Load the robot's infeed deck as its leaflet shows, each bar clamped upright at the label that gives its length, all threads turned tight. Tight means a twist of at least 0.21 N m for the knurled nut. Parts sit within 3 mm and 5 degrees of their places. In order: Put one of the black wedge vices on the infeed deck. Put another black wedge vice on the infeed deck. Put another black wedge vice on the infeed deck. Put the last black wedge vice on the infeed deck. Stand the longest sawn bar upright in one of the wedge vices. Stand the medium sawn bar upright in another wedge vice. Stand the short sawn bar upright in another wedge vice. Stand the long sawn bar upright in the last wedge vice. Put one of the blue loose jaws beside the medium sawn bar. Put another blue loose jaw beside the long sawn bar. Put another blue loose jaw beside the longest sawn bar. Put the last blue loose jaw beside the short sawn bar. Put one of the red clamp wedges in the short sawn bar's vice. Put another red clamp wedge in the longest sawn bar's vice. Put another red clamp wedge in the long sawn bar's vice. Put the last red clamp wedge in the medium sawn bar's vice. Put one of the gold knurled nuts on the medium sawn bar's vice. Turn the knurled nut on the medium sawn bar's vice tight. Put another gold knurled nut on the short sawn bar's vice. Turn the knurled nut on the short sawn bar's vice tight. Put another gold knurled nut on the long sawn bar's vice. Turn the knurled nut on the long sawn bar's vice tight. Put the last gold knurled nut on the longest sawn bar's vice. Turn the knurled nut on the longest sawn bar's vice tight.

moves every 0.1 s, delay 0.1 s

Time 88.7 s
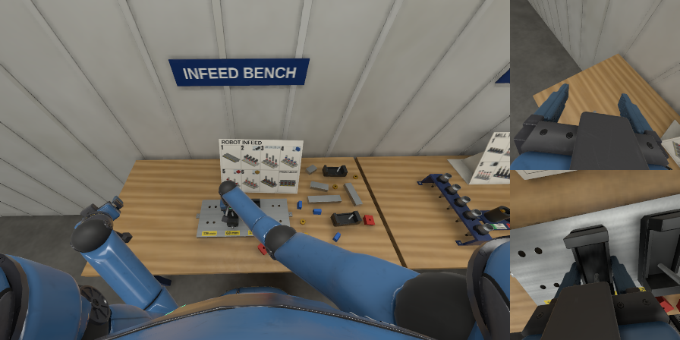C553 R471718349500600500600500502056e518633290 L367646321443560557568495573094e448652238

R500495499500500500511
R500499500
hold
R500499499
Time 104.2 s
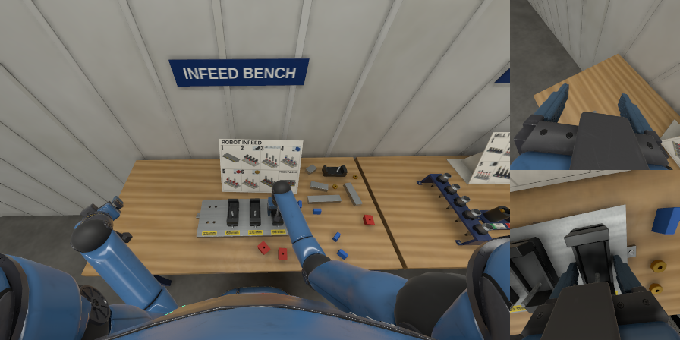C553 R525718351501600501600499502067e545648274 L367646321443560557568495573094e448652239

R503467499
R510464498500499500500
R519467496499498500513
R535475493499495500500
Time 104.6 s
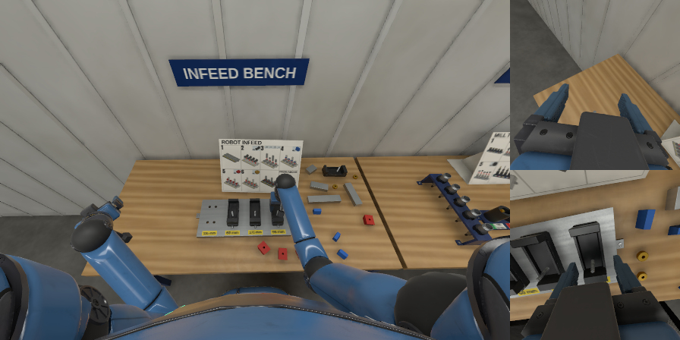C553 R528704350501600501600499503067e546648272 L367646321443560557568495573094e448652239

R550483491500492500500
R560489489500490500500
R565492488499488499500
R566493488499487499500
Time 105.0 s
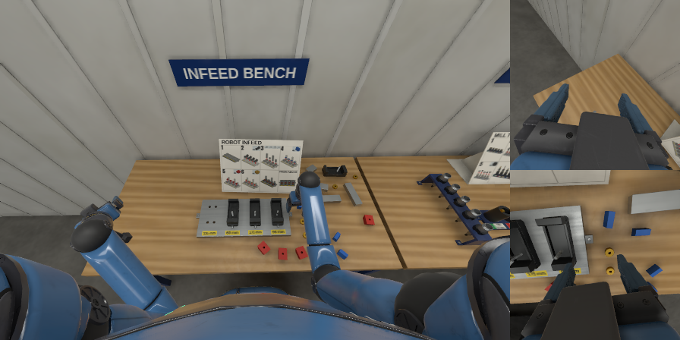C553 R550697346500600501599500515080e551650267 L367646321443560557568495573094e448652239

R566493488499486499500
R566492488499485499500
R566492488500485499500
R566492488500485499500
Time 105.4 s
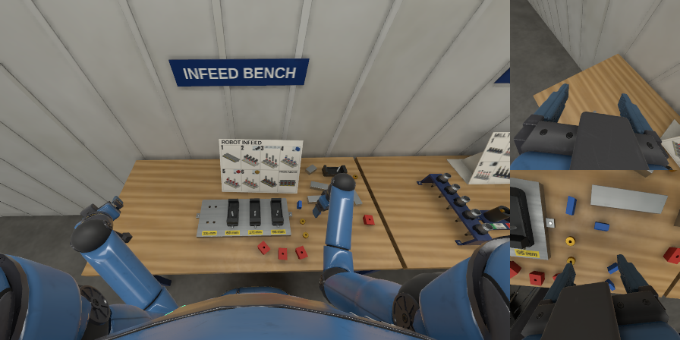C553 R579694341500600500593500536080e556650266 L367646321443560557568495573094e448652239

R567492488499484499500
R567492488499484500500
R567492488500485500500
R567493488500485499500
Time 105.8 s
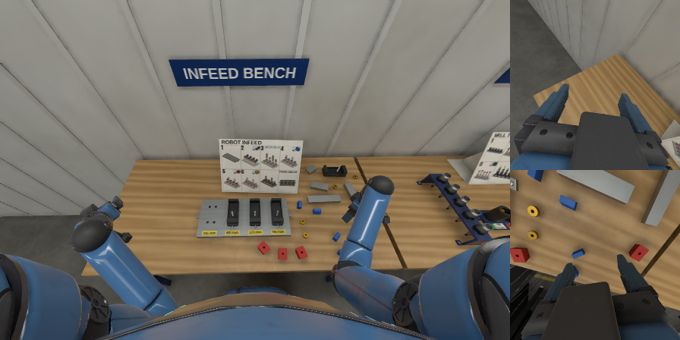C553 R608690336500600500582500557080e565648269 L367646321443560557568495573094e448652239

R567493488500485499500
R567492488500486499500
R566493488500487499500
R566494488499488499500
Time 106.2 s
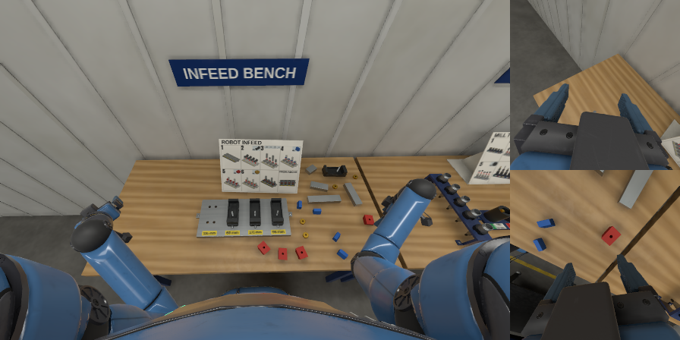C553 R637687331500600500568500573080e579644275 L367646321443560557568495573094e448652239

R564495489500490499500
R555498490500492499500
R544502492500495499500
R528503495
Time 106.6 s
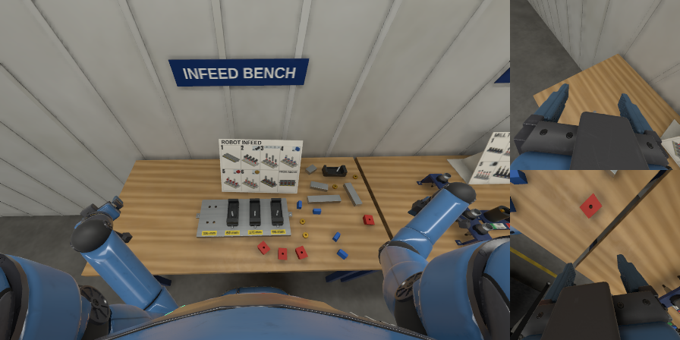C553 R662686326500600500558500582080e595634279 L367646321443560557568495573094e448652239

R514502498500499500500
R505501499
hold
hold
